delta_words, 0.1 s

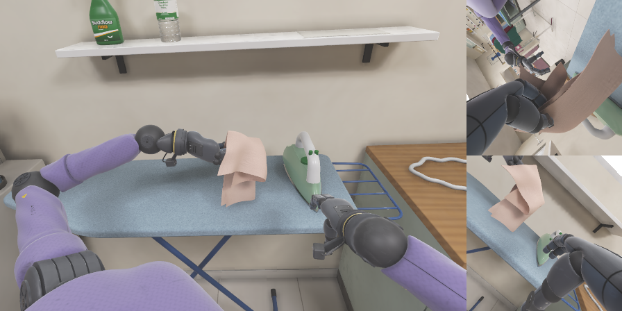R 178 453 437, -2 93 38, -4 -38 92, 83, tips 17 -11 104, 26 92 106, 7 92 106. L -21 344 617, 77 13 63, -62 -10 78, 0, tips 16 -32 107, 26 -48 108, 7 -48 108. Camera 1420, -2 51 86, 100 5 0

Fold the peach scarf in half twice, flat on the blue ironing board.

R right 0t500500500i500500500m500500500 L left 15 down 19 away 18 tipaway 2 cw 1 tipleft 3 close 1t506461477i500528481m500518490
